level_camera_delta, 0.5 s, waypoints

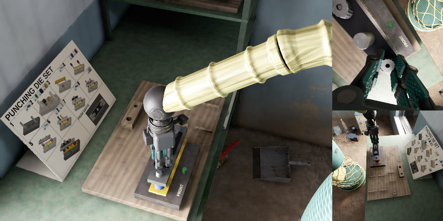R -22 895 663, 0 100 0, 31 0 -95, 25. Camera 1080, -1 72 69, 100 1 0

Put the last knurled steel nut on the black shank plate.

R501500500500605500489
